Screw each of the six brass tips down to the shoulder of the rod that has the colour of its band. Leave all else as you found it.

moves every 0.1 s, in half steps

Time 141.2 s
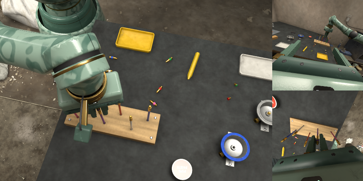C567 R482630291500600500403500476014e420593326 L539596400480509402402495520110e538627516

R498498500500376500500
R500498502498376500500
R500500502498376500500
R500500502498378502500
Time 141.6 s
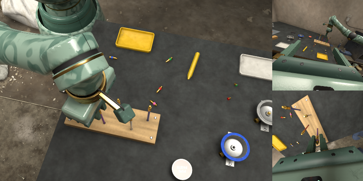C567 R481630291501600500468500405014e422597326 L539596400480509402402495520110e538627516

R500500500498378502500
R500500500500386500500
R498498500500426500500
hold
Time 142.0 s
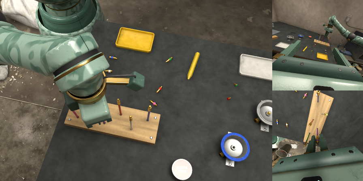C567 R481630291500600500533500406014e424600328 L539596400480509402402495520110e538627516

hold
hold
R500498502500550500495
R502498502500600500500
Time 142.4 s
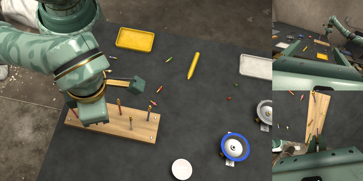C567 R481630291500600500511500401009e424599328 L539596400480509402402495520110e538627516

R500498502500622500497
R500498500502622500500
R500498500502626498500
R500498500500626498500
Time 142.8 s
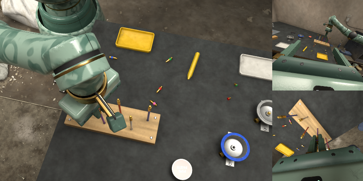C567 R482630291500600500438500422008e422595326 L539596400480509402402495520110e538627516

R500498500500624500500
R500498500500622500500
R500498500500624498500
R500498500500626498500
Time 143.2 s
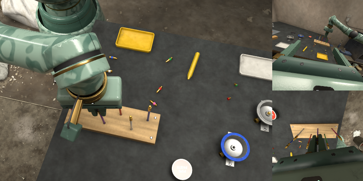C567 R482630291500600500401500511008e420592325 L539596400480509402402495520110e538627516

R500498500502624498500
R500500500502624498500
R500500500500622498500
R500500500500622500500
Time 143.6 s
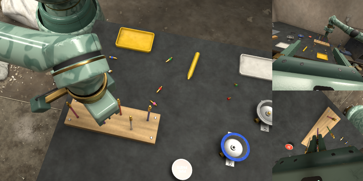C567 R482630291500600500447500585008e419589325 L539596400480509402402495520110e538627516

R500500500500622498500
R500500500500624498500e494476500
R500500500500626498500
R500500500500624498500
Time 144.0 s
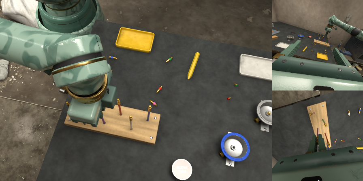C567 R482630291500600500533500594008e418584325 L539596400480509402402495520110e538627516

R500500500500622498500
R500500500502622498500
R500500500502624498500
R500500500500624500500
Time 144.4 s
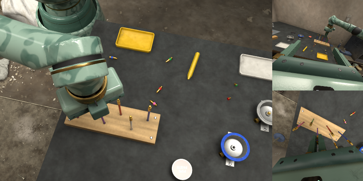C567 R482630291500600500594500533008e418581326 L539596400480509402402495520110e538627516

R500500500500624500500
R500500500500622498500e500474504
R500500500500624498500
R500500500500624498500
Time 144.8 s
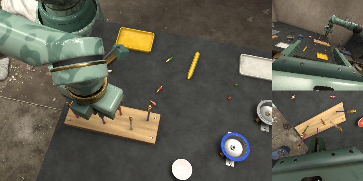C567 R482630291499600500585500448008e419576327 L539596400480509402402495520110e538627516

R500500500500622498500
R500500500500616498500
R500500500500574498500
R500500500500530500500
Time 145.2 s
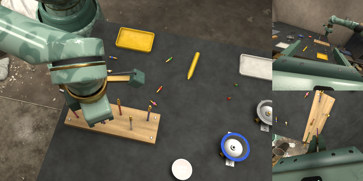C567 R482630291500600500536500407008e419573327 L539596400480509402402495520110e538627516

hold
hold
R500500500500450498507
R500500500500400500500
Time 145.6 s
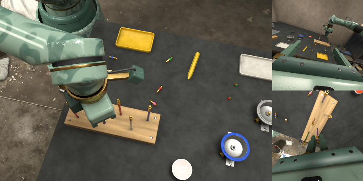C567 R482630291500600500554500416015e419574327 L539596400480509402402495520110e538627516

R500500500500376500500e496516496
R500498500498374500500
R498498502498374500500
R498500502498376502500
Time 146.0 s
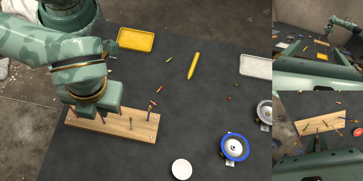C567 R481630291500600500600500491015e418577326 L539596400480509402402495520110e538627516

R500500500500378502500
R500498500500376502500
R500498502498378502500
R498500502498378500500
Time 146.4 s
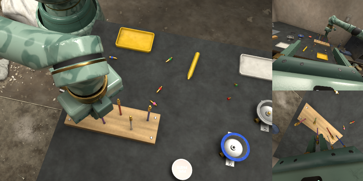C567 R482630291500600500570500572015e418582325 L539596400480509402402495520110e538627516

R498500500500376500500
R500500500500374502500e502514502
R500500502498378502500
R500498502498376502500
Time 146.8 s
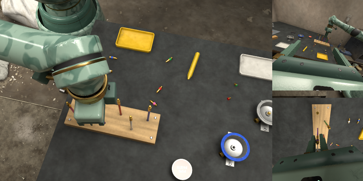C567 R482630291500600500487500599015e418585325 L539596400480509402402495520110e538627516

R498498500498376500500
R500500500498376500500
R500500500498374500500
R500500502500376502500
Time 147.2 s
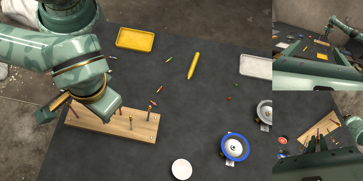C567 R482630291501600500414501552015e419590325 L539596400480509402402495520110e538627516

R498498502498378502500
R500498500498378500500
R500500500498376500500
R500500502500376502500
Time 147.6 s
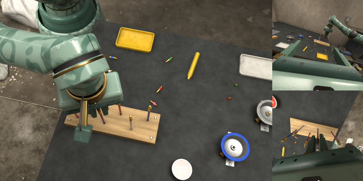C567 R482630291500600500406500466015e421594326 L539596400480509402402495520110e538627516

R500500502498376502500
R498498500498376500500
R498500500500376500500
R500498500500378502500
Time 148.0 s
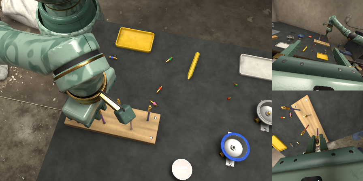C567 R482630291500600500458500409015e423597327 L539596400480509402402495520110e538627516

R500500502498376502500
R500500502498382500500
R498498500500428500500
R498498500500472500500
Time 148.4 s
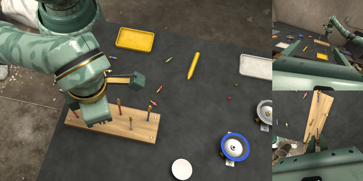C567 R482630291500600500533500406015e425600328 L539596400480509402402495520110e538627516

hold
R500500502500500500500
hold
R500498500500508500495
R498498500500550500500
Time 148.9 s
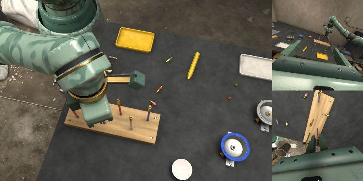C567 R482630291500600500532500405013e425600328 L539596400480509402402495520110e538627516

R498498500500596500496
R498498502500620500497
R500498502500622498500
R500498502500622498500
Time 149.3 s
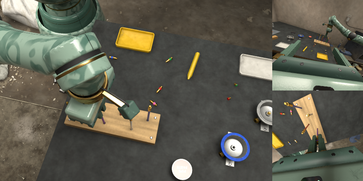C567 R482630291500600500457500410008e422597327 L539596400480509402402495520110e538627516

R500498502502624498500
R500498502502624500500
R500498502500622500497
R500498502500622498500
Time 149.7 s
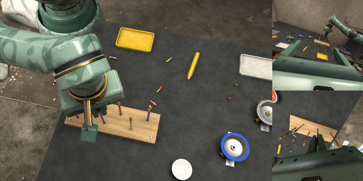C567 R482630291500600500403500478007e421593326 L539596400480509402402495520110e538627516

R500498502500624498500
R500498502502622498500
R500498502502624498500
R500498502500626498500
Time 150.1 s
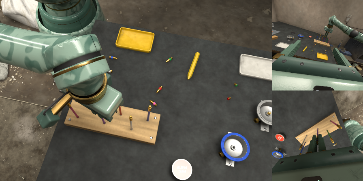C567 R482630291500600500421500562007e419590325 L539596400480509402402495520110e538627516

R500498500500624498500e492476498
R500498500500622498500
R500498500500624498500
R500498500500624498500
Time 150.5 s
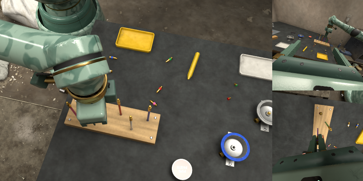C567 R481630291500600500499500600007e418585325 L539596400480509402402495520110e538627516

R500498500500624498500
R500498500500624498500
R500498500500624498500
R500498500500624500500
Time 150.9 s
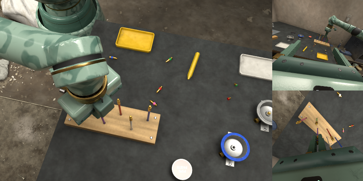C567 R482631291500600500570500571007e418582325 L539596400480509402402495520110e538627516

R500500500500622500500e502474506
R500500500500624498500
R500500500500622498500
R500500500500624498500
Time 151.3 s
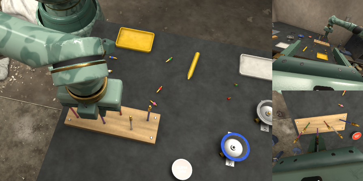C567 R482631291500600500599500490007e418577326 L539596400480509402402495520110e538627516

R500500500500624498500
R500500500500622498500
R500500500500616498500
R500500500500574498500
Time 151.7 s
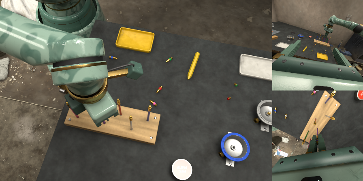C567 R482631291500600500555500416007e419574327 L539596400480509402402495520110e538627516

R500500500500530500500
hold
hold
R500500500500450498507e496502498
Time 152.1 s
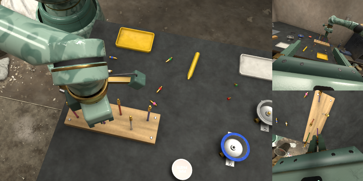C567 R482631291499600500534501406007e419573328 L539596400480509402402495520110e538627516

R500500500500400500500
R500500500498376500500
R498498500498376500500
R498498500500376500500
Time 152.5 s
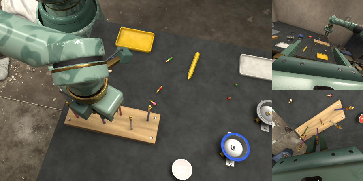C567 R482631291500600500591500459014e418576326 L539596400480509402402495520110e538627516

R498498500500376502500
R500500500498374502500
R500500502498376500500
R500498502498378500500e498514496
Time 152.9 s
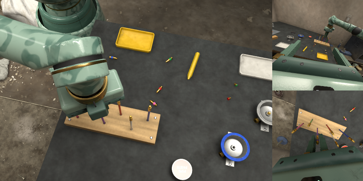C567 R482631291500600500589500546014e418581325 L539596400480509402402495520110e538627516

R498500500498378502500
R500498500498376502500
R500500502500376502500
R500498502500376502500
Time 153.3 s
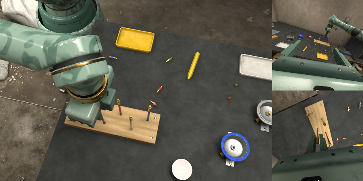C567 R482630291500600500521500598014e418585325 L539596400480509402402495520110e538627516

R498500502498374502500
R500500500498376500500
R498500500500376500500
R500500500500376502500
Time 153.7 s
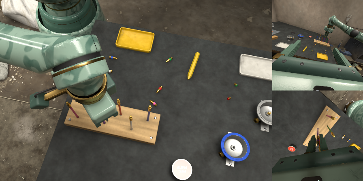C567 R482631291500600500436500577014e419589325 L539596400480509402402495520110e538627516

R500498502498376502500
R500500502498376500500e502512500
R498498500498376500500
R498498500498376500500
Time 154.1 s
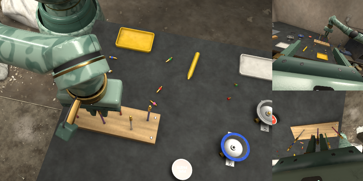C567 R482631291500600500400500498014e420592325 L539596400480509402402495520110e538627516

R500500502498376500500
R500500502498376502500
R500500502500376502500
R498498500500378502500
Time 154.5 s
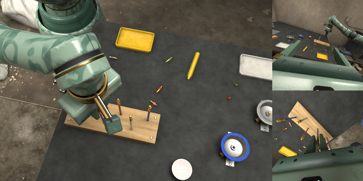C567 R482631291500600500439500421014e422596326 L539596400480509402402495520110e538627516

R498500500500386500500
R498498500498424500500
hold
R500498502500496500500
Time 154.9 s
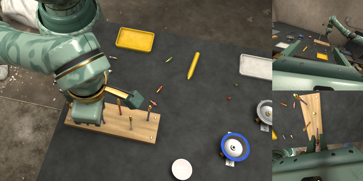C567 R482631291500600500490500401014e423598327 L539596400480509402402495520110e538627516

hold
R500498500500508500495
R500498500500550500500
R500498500500596498495
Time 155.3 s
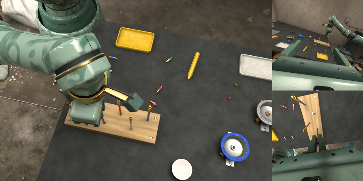C567 R482631291500600500477500403009e423597327 L539596400480509402402495520110e538627516

R500498500500620498497
R498498500500624498500
R500498500502624498500
R500498500502626498500
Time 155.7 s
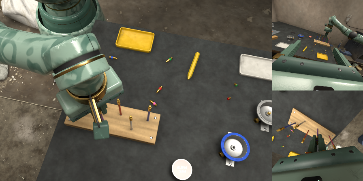C567 R482631291501600500410500456007e421594326 L539596400480509402402495520110e538627516

R500498500500624500500
R500498502500624500500
R500498502502622498500
R500498502502624498500
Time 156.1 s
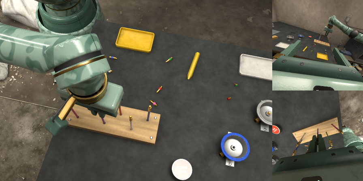C567 R482631291500600500409500542007e420591325 L539596400480509402402495520110e538627516

R500498500500626498500
R500498500500626498500
R500500500500624498500
R502500500500624498500
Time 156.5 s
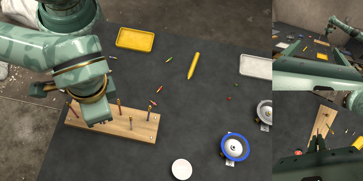C567 R481631291500600500477500597008e419587325 L539596400480509402402495520110e538627516

R502500500500624498500e500476500
R502500500500622498500
R500500500500622498500
R500500500500624500500
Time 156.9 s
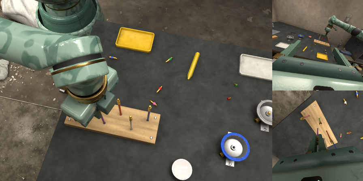C567 R481631291500600500553500585007e418583325 L539596400480509402402495520110e538627516

R500500500500622500500
R500500498500624498500
R500500498500626498500
R500500498500624500500e506478506
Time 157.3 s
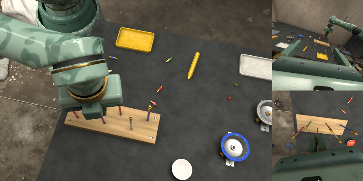C567 R482631291500600500600500501007e418579326 L539596400480509402402495520110e538627516

R500500498500624500500
R500500498500624498500
R500500498500622498500
R500500498500616498500
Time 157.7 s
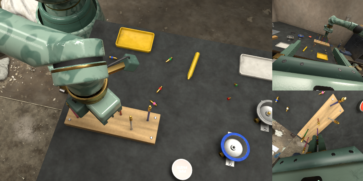C567 R482631291500600500571501430007e419575327 L539596400480509402402495520110e538627516

R500500498500574498500e502484504
hold
R498500500500504500500
hold
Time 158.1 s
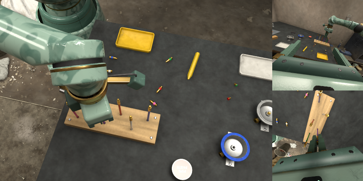C567 R482631291500600501534501406007e419573328 L539596400480509402402495520110e538627516

hold
R498500500498448500507
R500500500498400500500
R500500500500378502500
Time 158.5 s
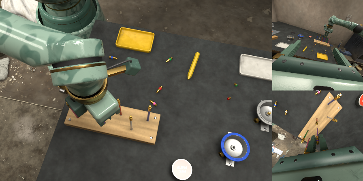C567 R482631291500600500564500423014e418575327 L539596400480509402402495520110e538627516

R500498500500376502500
R500500502500376502500
R498500500498376500500
R498498500498378500500e496512496
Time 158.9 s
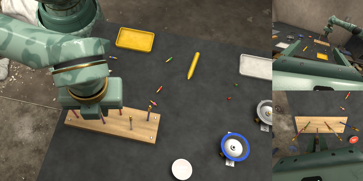C567 R482631291500600500599500513014e418579326 L539596400480509402402495520110e538627516

R498498500500374502500
R500498502500376502500
R500502502500378502500
R498500500498376500500
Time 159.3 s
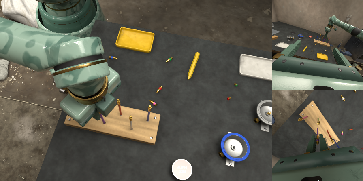C567 R482631291499600500561500579014e418583325 L539596400480509402402495520110e538627516

R500500500498376500500
R500498502498376500500
R500498502498376502500
R498500500498378502500
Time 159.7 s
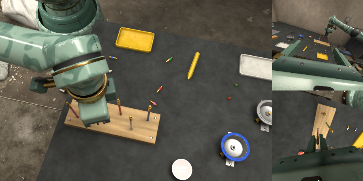C567 R482631291500600499465501594014e418587325 L539596400480509402402495520110e538627516

R500500500500376502500
R500500502500376502500
R500498502498374500500
R498500500498376500500e500512500
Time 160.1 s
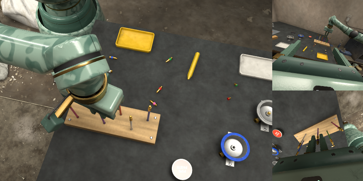C567 R482631291500600500409500542014e420591325 L539596400480509402402495520110e538627516

R498500500498376502500
R500498502498376502500
R500498502500376500500
R500500500500376500500
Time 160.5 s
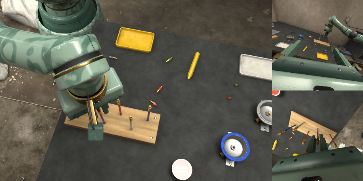C567 R482631291500600501416501445014e421594326 L539596400480509402402495520110e538627516

R500500500498378500500
R500500502498378500500
R498498502498384502500
R498498500500424502500
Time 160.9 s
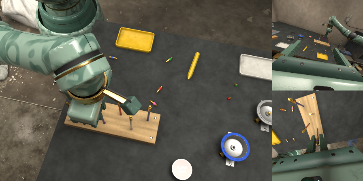C567 R482631291500600500485500401014e423597327 L539596400480509402402495520110e538627516

R500498500500472500500
hold
hold
R498500500500550500495
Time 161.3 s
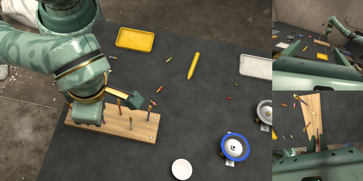C567 R482631291500600500490500401014e423598327 L539596400480509402402495520110e538627516

R498500500500600500500
R496498500500622500497
R498498502500624500500
R498498502500624500500
